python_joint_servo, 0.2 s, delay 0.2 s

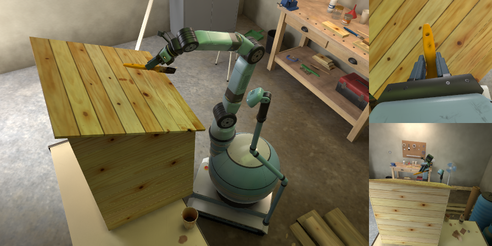R joints -28 -15 21 84 157 -66 51, 498 335 1546, 76 23 -61, 12 -97 -22, 28. Camera -18 1365 2365, 22 -65 -73, -95 -32 0
arm.servo_j([-0.491, -0.256, 0.365, 1.460, 2.737, -1.143, 0.890])
arm.gripper.move(0.028)

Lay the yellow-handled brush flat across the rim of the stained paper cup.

arm.servo_j([-0.788, -0.224, 0.235, 1.414, 2.797, -1.122, 0.706])
arm.gripper.move(0.001)
